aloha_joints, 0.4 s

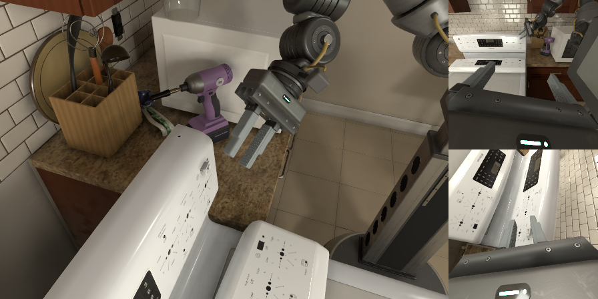R joints 16 133 -38 136 -15 -27 -103, 423 -569 273, 77 -28 -57, 31 -62 72, 28. L joints 63 44 -26 139 -53 13 -89, 380 70 362, 3 -98 -18, -97 1 -23, 110. Torso joints 778. Camera 771 -491 621, -69 -21 -69, -32 95 3
[1.095, 0.760, -0.457, 2.430, -0.917, 0.229, -1.556, 1.00, 0.274, 2.317, -0.656, 2.381, -0.265, -0.471, -1.791, 0.26, 0.778]

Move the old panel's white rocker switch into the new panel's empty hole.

[1.094, 0.764, -0.453, 2.433, -0.914, 0.232, -1.554, 1.00, -0.114, 2.118, -0.345, 2.368, -0.270, -1.131, -2.034, 0.26, 0.778]
